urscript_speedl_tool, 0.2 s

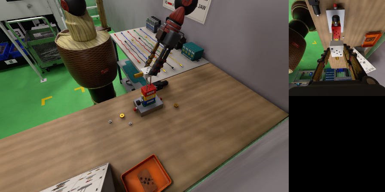R 29 362 502, -44 87 -24, 47 0 -88, 45. Base. Camera 650, 0 74 67, 100 0 0

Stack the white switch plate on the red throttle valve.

speedl(in_tool([0.012, 0.000, 0.018, 0.00, 0.00, 0.00]), a=5)
rq_move(189)
set_base([0.000, 0.000, 0.00])
